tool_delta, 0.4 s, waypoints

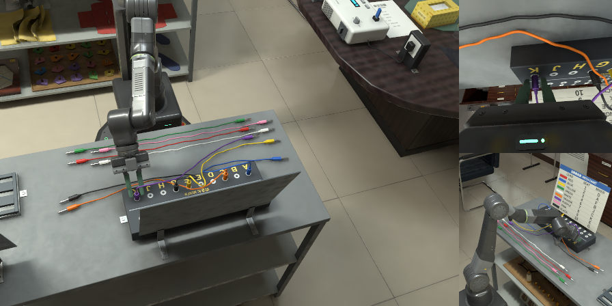R -154 1158 706, 23 72 -66, 94 0 33, 23. Base. Camera 1232, 9 79 60, 99 -12 0

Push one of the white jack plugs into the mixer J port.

R507496427480532471500 B500500500
